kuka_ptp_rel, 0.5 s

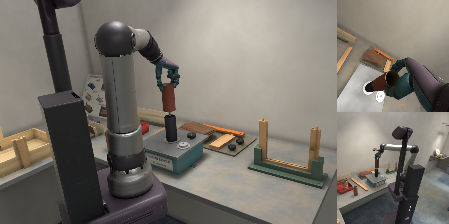R joints -90 -8 -35 101 -34 61 53, 369 275 1150, 0 0 -100, 98 19 0, 48, tips 16 15 125, 24 78 125, 6 77 125, -10 43 56, -22 42 51. Torso joints 619. Base. Camera -180 -762 1427, 44 84 -32, 87 -49 -9

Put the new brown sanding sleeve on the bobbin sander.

PTP_REL {A1 0.36, A2 0.20, A3 -0.10, A4 0.62, A5 0.67, A6 -0.87, A7 -0.37}
GRIP(32.9)
